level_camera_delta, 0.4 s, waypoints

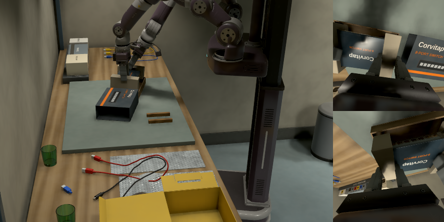R -167 705 1978, -50 86 6, -13 0 -99, 37. L -183 708 1831, 4 100 -1, -12 -1 -99, 37. Base. Camera 824, 1 43 90, 100 -1 0

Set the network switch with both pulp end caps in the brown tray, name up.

R502506498500500499498 L502506500500500500498 B500500500
